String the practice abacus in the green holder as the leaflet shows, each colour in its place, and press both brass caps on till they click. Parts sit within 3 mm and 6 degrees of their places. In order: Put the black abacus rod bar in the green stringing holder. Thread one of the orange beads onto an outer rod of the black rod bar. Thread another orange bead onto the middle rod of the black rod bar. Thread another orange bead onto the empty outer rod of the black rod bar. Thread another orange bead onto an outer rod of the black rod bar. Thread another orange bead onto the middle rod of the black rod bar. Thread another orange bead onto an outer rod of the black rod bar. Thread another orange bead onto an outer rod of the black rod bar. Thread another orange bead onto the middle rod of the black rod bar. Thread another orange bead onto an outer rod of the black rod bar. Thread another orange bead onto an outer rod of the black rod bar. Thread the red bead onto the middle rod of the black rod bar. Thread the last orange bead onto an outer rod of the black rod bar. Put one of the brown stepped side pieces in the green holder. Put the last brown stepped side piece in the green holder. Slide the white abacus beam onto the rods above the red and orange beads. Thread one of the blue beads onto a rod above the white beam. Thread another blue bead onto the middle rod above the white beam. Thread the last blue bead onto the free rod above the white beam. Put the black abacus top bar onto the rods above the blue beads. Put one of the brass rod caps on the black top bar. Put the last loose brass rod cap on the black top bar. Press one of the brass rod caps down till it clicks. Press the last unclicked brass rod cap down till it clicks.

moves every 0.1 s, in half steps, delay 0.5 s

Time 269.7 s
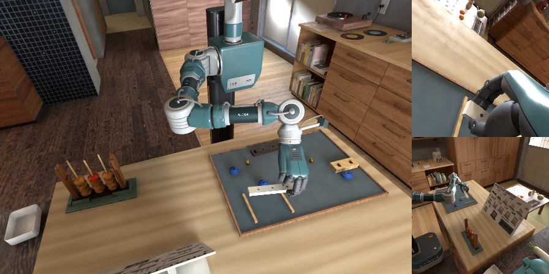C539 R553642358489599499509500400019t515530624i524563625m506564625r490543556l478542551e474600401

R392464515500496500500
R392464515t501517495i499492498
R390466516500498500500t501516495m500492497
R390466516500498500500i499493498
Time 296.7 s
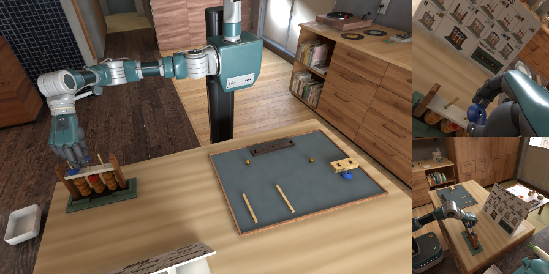C539 R403619372500600500522500402029t515524625i524567626m507568626r490541564l478540558e403594473

R502498501
Rt500501500
Rt500501500m500499500
R502494501t500499500i500501500m500501500
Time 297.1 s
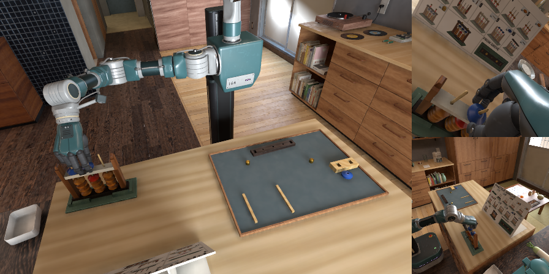C539 R403625372500600500522500402029t515524625i524567626m507568626r490541564l478540558e403594475

R502478501t500498500i500502500m500502500
R502460501t500497500i500503500m500502500
R503436503500498500500t500497500i500503500m500503500
R509422504t500493500i500508500m500507500r500500501l500500501
R545430504500492500500i500508500m500507500
R582452504500486500500m500505499
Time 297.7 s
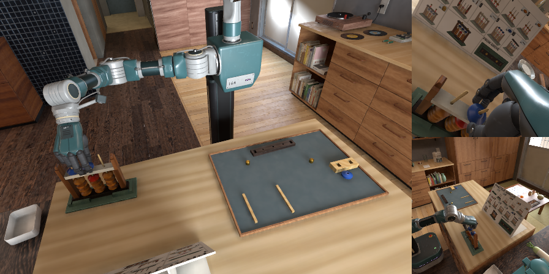C539 R403625372500600500522500402029t515524625i524567626m507568626r490541564l478540558e403594475

R607474504500480500500t500499499r500499501
R615490504502480499500
R616500506502482499500
R616506506500482500500
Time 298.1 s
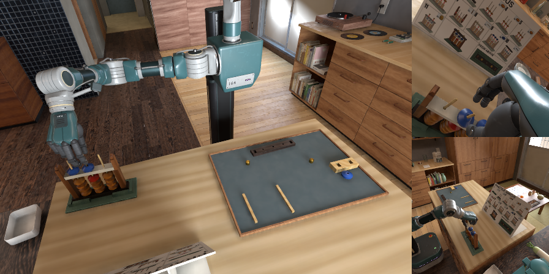C539 R404613372500600500523500403037t515520625i524572626m507572626r490541564l478539558e403593472

R616508506500482500500
R616510506500480500500
R615510504499480498500
R613512504499482498500
